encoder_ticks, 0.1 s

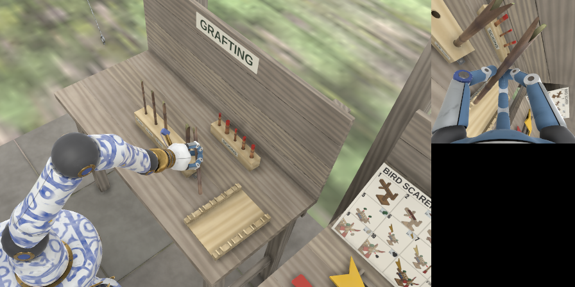R joints 24 28 31 127 10 -27 34, 626 53 966, 82 12 -56, 43 -79 45, 8, tips 0 -21 146, 5 4 145, -6 4 145. Torso joints 519. Base. Camera 149 -638 2067, 39 49 -78, 82 -58 4
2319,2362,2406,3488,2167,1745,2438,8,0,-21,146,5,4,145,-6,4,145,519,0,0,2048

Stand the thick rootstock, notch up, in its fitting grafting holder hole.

2294,2365,2439,3538,2220,1620,2498,0,0,-13,142,-3,-1,140,2,-1,140,519,0,0,2048
